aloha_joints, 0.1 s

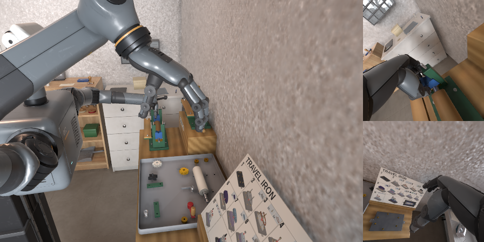R joints 39 122 10 120 111 -96 62, 412 -331 589, 0 0 -100, 91 -42 0, 96, tips 17 -13 122, 29 106 123, 6 107 125, -18 107 121. L joints 7 75 -15 81 42 -76 89, 484 689 127, 1 -6 -100, -9 -99 6, 33, tips 17 -22 123, 26 -71 124, 6 -72 125, -15 -73 121. Torso joints 756. Base. Camera 340 -730 775, 20 88 -44, 97 -22 1
[0.118, 1.305, -0.260, 1.407, 0.735, -1.326, 1.562, 0.34, 0.017, -0.022, 0.123, 0.026, -0.071, 0.124, 0.006, -0.072, 0.125, -0.015, -0.073, 0.121, 0.683, 2.124, 0.173, 2.094, 1.930, -1.684, 1.077, 1.00, 0.017, -0.013, 0.122, 0.029, 0.106, 0.123, 0.006, 0.107, 0.125, -0.018, 0.107, 0.121, 0.756, 0.000, 0.000, 0.000]

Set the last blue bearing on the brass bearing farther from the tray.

[0.119, 1.306, -0.259, 1.407, 0.736, -1.327, 1.561, 0.35, 0.017, -0.021, 0.123, 0.025, -0.072, 0.124, 0.006, -0.071, 0.125, -0.015, -0.072, 0.120, 0.683, 2.124, 0.172, 2.094, 1.929, -1.684, 1.077, 1.00, 0.017, -0.013, 0.122, 0.029, 0.106, 0.124, 0.006, 0.107, 0.125, -0.018, 0.107, 0.121, 0.756, 0.000, 0.000, 0.000]
